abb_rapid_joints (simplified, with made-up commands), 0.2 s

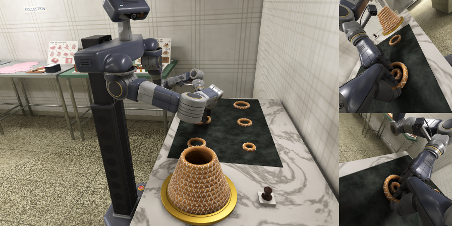R joints 12 79 -100 82 109 -52 -50, 385 99 23, 0 0 -100, -35 94 0, 1, tips 15 36 124, 16 60 125, 7 44 65, -10 41 58, -22 41 53. L joints 87 41 -88 116 72 -86 -46, 353 189 23, 0 0 -100, -34 94 0, 1, tips 15 -35 125, 16 -59 126, 6 -44 65, -10 -41 59, -21 -41 53. Torso joints 578. Base. Camera 461 -1017 617, -21 88 -43, 98 21 -5
T_ROB_R: MoveAbsJ [12.0,79.2,-100.0,82.4,108.6,-51.7,-50.4], v10, fine, tool0;
T_ROB_R: g_MoveTo 1.1;
T_ROB_R: Set_thumb [15.1,36.2,124.0];
T_ROB_R: Set_index [15.6,60.0,125.3];
T_ROB_R: Set_middle [6.9,44.4,65.4];
T_ROB_R: Set_ring [-10.3,41.5,58.3];
T_ROB_R: Set_little [-21.5,40.8,52.7];
T_ROB_L: MoveAbsJ [86.7,40.6,-87.9,116.4,71.8,-85.7,-46.1], v10, fine, tool0;
T_ROB_L: g_MoveTo 1.1;
T_ROB_L: Set_thumb [14.9,-35.4,124.8];
T_ROB_L: Set_index [15.6,-58.9,126.0];
T_ROB_L: Set_middle [6.4,-44.1,65.2];
T_ROB_L: Set_ring [-10.3,-41.4,58.5];
T_ROB_L: Set_little [-21.4,-40.9,53.2];
Set_torso [578.3];
Set_base [0.0,0.0,0.0];

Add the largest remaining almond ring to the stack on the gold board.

T_ROB_R: MoveAbsJ [13.6,81.2,-99.8,83.7,110.4,-52.4,-50.5], v80, fine, tool0;
T_ROB_R: g_MoveTo 0.0;
T_ROB_R: Set_thumb [15.8,41.7,122.5];
T_ROB_R: Set_index [16.4,54.2,123.7];
T_ROB_R: Set_middle [6.8,44.5,65.4];
T_ROB_R: Set_ring [-10.0,41.3,58.5];
T_ROB_R: Set_little [-20.9,40.4,52.9];
T_ROB_L: MoveAbsJ [82.9,41.7,-85.2,117.3,72.4,-86.3,-42.6], v80, fine, tool0;
T_ROB_L: g_MoveTo 0.0;
T_ROB_L: Set_thumb [15.2,-43.4,122.6];
T_ROB_L: Set_index [16.7,-50.9,123.6];
T_ROB_L: Set_middle [6.3,-44.0,65.7];
T_ROB_L: Set_ring [-9.7,-41.1,59.1];
T_ROB_L: Set_little [-20.9,-40.0,53.6];
Set_base [0.0,0.2,0.0];
